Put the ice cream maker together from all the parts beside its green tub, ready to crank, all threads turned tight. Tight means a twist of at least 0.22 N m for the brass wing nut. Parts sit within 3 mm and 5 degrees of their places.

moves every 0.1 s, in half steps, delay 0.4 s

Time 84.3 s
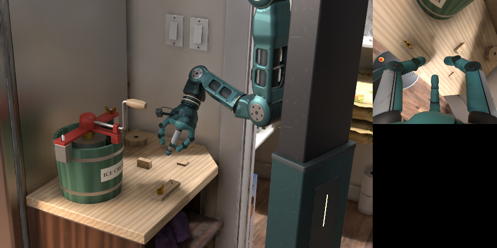C523 R494703674466593510511493599046t500469652i527516653m473516652e563653640

R477542464494494479500
R487536480495496488500
R495524491497498494500
R499510499499500499500
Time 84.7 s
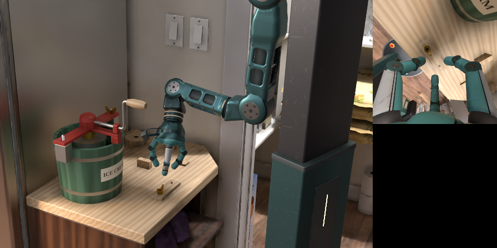C523 R489713661489599504499496600046t500469652i527516653m473516652e555653646

R500502500
hold
hold
hold
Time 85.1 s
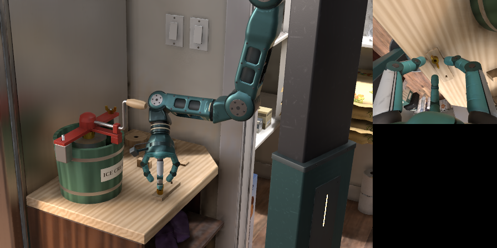C523 R486721655500600501496499600046t500469652i527516653m473516652e546652649

R500518503t500505500i495497500m504498500
R501536504
R503540503t500505500i495497500m504498500
R501532501t500505500i495497500m504498500
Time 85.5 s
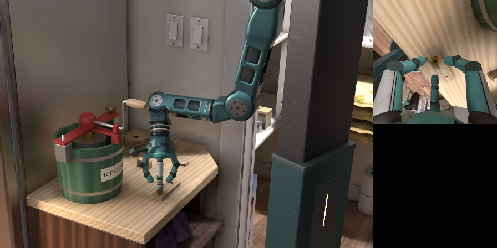C523 R486721655500600500496499600046t500469652i527516653m473516652e546652649

R501518501t500505500i495497500m504498500
Rt500505500i495497500m504498500
R500502500500500500500t500505500i495497500m504498500
Rt500505500i499500499m504498500
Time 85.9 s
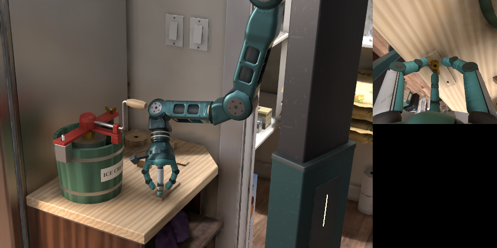C523 R487728656500600500496500600035t500474652i522513653m477514652e545652650

Rt500505500m504498500
Rt500505500m504498500
Rt500505500m504498500
R501502501500500500500t500505500m504498500
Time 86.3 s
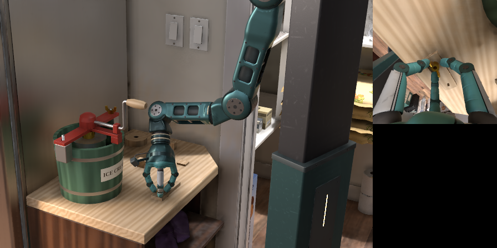C523 R486729656500600500496500600025t500480652i518511654m481511652e544652650

Rt500503500m504498500
Rt500499500m502499500
Rt500505497i495497498m505497497
Rt500509495i490494495m510494494
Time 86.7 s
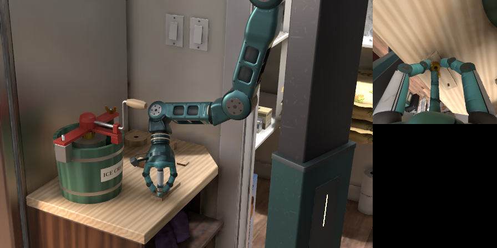C523 R486729656500600500496500600019t500485653i519511652m485509652e544652650

Rt500513494i487493493m513493492
Rt500512495i489494495m512493493
Rt500511495
hold
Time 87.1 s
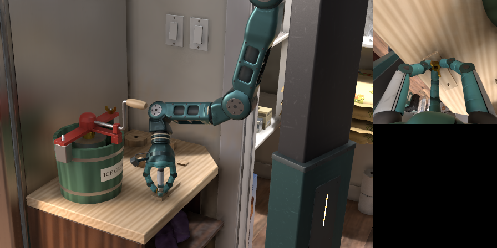C523 R487729656500600500496500600015t500486652i517510651m487507652e544652650

hold
R499486501
R500468500
R500450494500500503500
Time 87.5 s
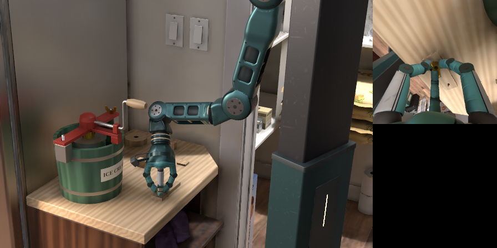C523 R487729656500600500496500600013t500487652i516509651m488507652e544652650

R502440485498498507500
R503428465498494515500
R502420446495492524500
R499418435493492528500
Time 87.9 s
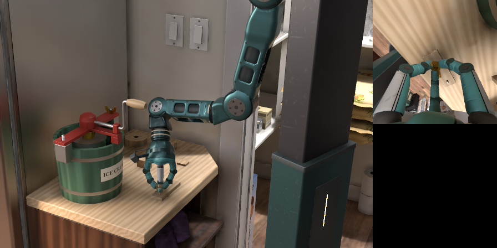C523 R486725656499600500496500600013t500487652i516509651m488507652e545652650

R497418429495494530500
R491420429495494530500
R485420432495496530500
R475420435493498525500
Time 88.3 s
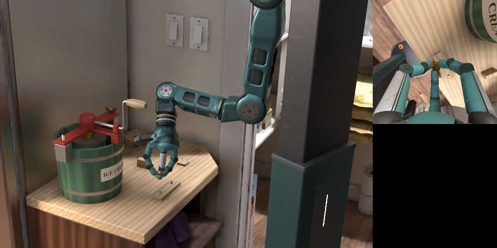C523 R486709647486599497492501600013t500487652i516509651m488507652e554653646

R467420441494502522500
R452420452492506515500i490493495m511492494
R439422464491510508500i490493495m511492494
R426426479491514503500i490493495m511492494
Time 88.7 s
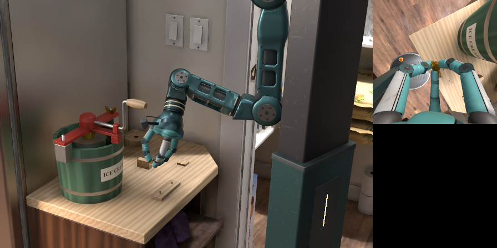C523 R483691632465593494488502599013t500487652i516509651m488507652e564653643

R418432492490518498500i490493494m511492493
R412436503489520497500i490493495m511492493
R410442515489518497500i490493495m511491493
R409448525490518498500i490493495m511491493
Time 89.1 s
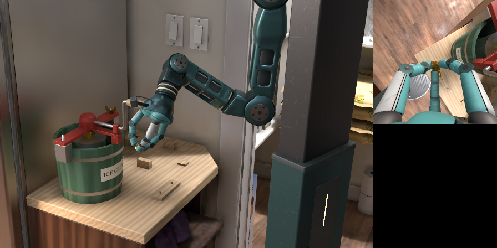C523 R472674623456589491493506600013t500487652i515509651m487507652e557653644

R410454532492518500500i490493494m511491493
R408462536493518498500i490493494m511491493
R407470541495518494500i490493494m511491493
R412484541496516484500i490493495m511491493
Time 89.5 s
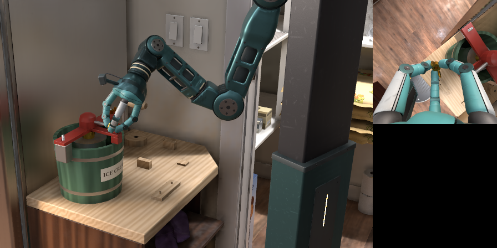C523 R453660624457590491507514599013t500487652i515509651m487507652e535650645

R418498538499516476500i490493495m511491493
R434512529501514469500i490493495m511491493
R450520519504512466500i490493495m511491493
R463526513505510468500i490493494m511491493
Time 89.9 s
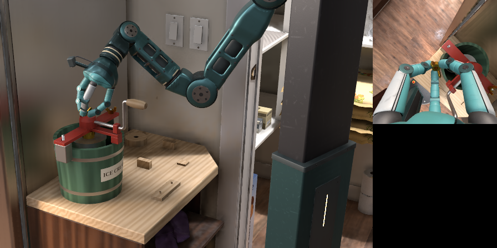C523 R433653632460591492521518596013t500487652i515509651m487507652e517642648

R473532509505510470500i490493494m511491493
R481538506504508475500i490493494m511491493
R487538504504504480500i491493495m511491493
R494532503i491493495m511491493
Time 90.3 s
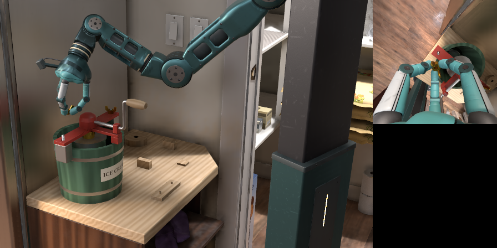C523 R420656638482598496534510593013t500487652i515509651m487507652e499628651

R499522501501500499500i491493495m511491493
R501512501i491493495m511491493
Ri491493495m511491493
Ri491493495m511490493
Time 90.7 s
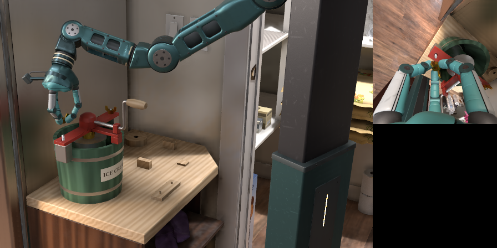C523 R416664640499600499539501592013t500487652i515509651m487507652e489617651

Ri491493495m511490493
Ri491493495m511490493
Ri491493495m510490493
Ri491493495m510490493
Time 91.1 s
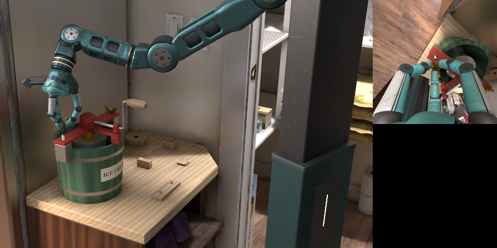C523 R416666640499600499539501592013t500487652i515509651m487507652e489617651

Ri491493495m510490493
Ri491493495m510490493
Ri491492495m510490493
Ri491492495m510490493
R500508497i491492495m510490493
R500516494i491492495m510490493
R502522496i491492495m510490493
R500524500i491492495m510490493
R500520500i491492495m510490493
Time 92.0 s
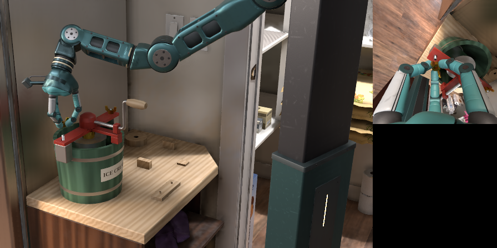C523 R416666640499600499539501592013t500487652i515509651m487507652e489617651

R500516500i491492495m510490493
R500514500i491492495m510490493
R500512500i491492495m510490493
R500512500i491492495m510490493
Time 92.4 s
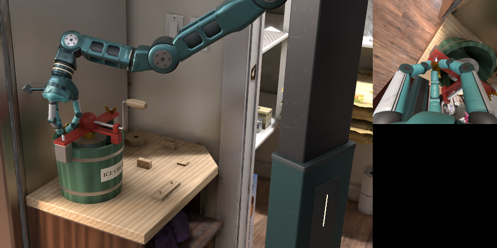C523 R416671639499600499539501592013t500487652i515509651m487507652e489617650

R500512500i491492495m510490493
R500510500i491492495m510490493
R500508500i491492495m510490493
Ri491492495m510490494
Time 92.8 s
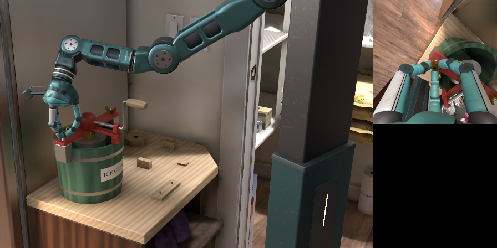C523 R416674639499600499539501592013t500487652i515509651m487507652e490617650

R501504499i491492495m510490493
Ri491492495m510490494
Ri491492495m510490494
Ri491492495m510490494
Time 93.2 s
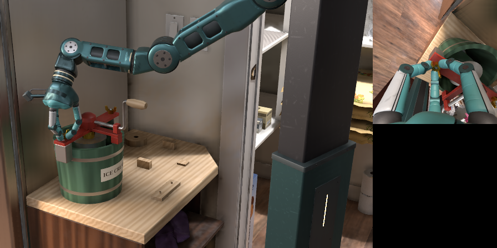C523 R416676639499600499539501592013t500488652i516509651m487507652e489617650

Ri491492495m510490493
Rt500508496i493494496m508492495
Rt500503499i498498499m503497499
R500502500t500499500i501500500m499500500
R500500500t500499500m499501500
R500498500501502499500t500498500i501501500m498501500
R501496501t500498500i502501500m498501500
R501494501501500499500t500492500i505503500m495503500
R503490503t500486500i510506501m491505500
R503490506t500486500i511506501m489506500
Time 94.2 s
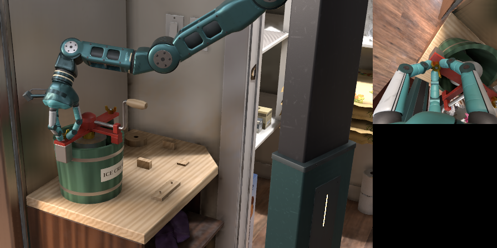C523 R416676639499600499539501592017t500486652i517510651m486508652e489617650

Ri507504500
Rt500496500i502501500
R500498500i499499500
hold
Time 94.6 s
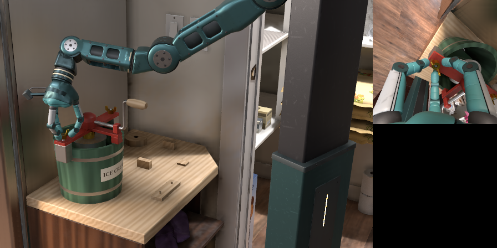C523 R417674640500600500540500592034t500475652i524514652m479512652e489617650

hold
R498498515
R493496531
R489496535
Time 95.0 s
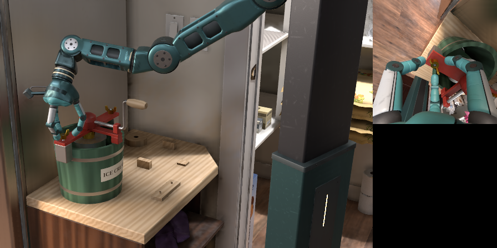C523 R417674640500600500540500592046t500469652i528516652m473515652e490617650

R489498535
R497500535
R507498534500500500500t500503499
R519500529t500504499
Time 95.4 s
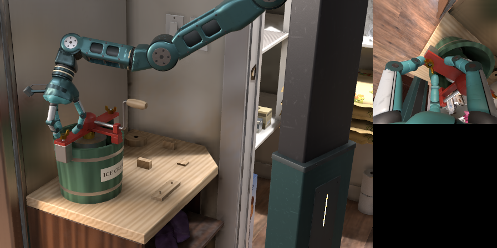C523 R416673644500600500540500592047t500467653i527516652m473516652e489616652

R529500522t500505499
R535500508
R534500496t500505499
R530500483
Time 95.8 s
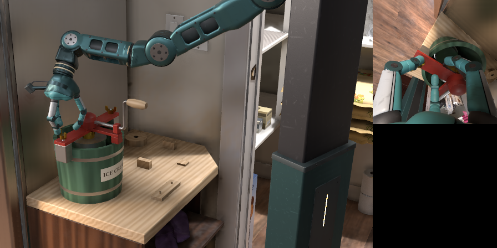C523 R416673650500600500539500592048t500466653i527516652m473516652e488614656

R524500473
R510500466
R497502465t500498500
R485502470t500496500
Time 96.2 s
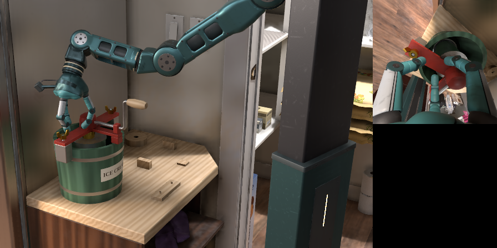C523 R422673652500600500540500592044t500471652i527516652m473516652e493621656

R477500475t500495501
R468500486t500494502
R466500499t500494502
R467500512t500495502
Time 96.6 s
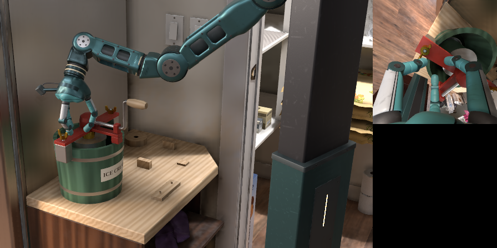C523 R424673645500600500540500592042t500474651i527516652m473516652e496625653

R472500523t500496501
R483500532
R495500535
R507500534t500502500
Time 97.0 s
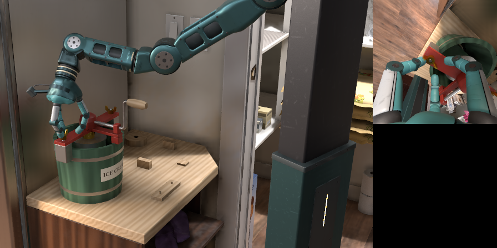C523 R418673643501600500539500592046t500469652i527516652m473516652e491619652

R520500528t500504499
R531502518t500506499
R535502508t500507498
R537502496t500507498
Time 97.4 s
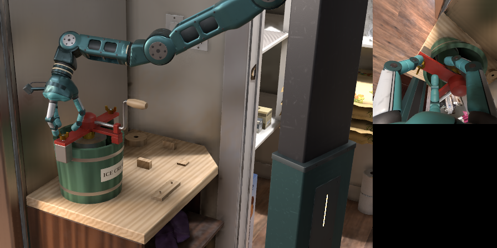C523 R415673649500600500539500592049t500463654i527516652m473516652e487613655

R535500484t500505499
R524500473t500503500
R511500465
R497502465t500498500
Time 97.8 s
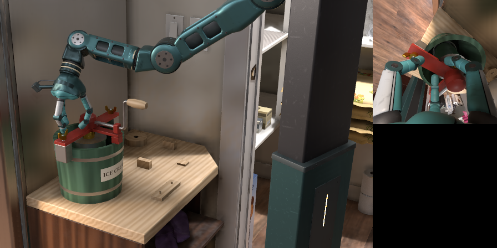C523 R420673652500600500540500592047t500468653i527516652m473516652e492619657

R485502470t500496501
R475500477t500495501
R469500485t500494502
R466500499t500493502
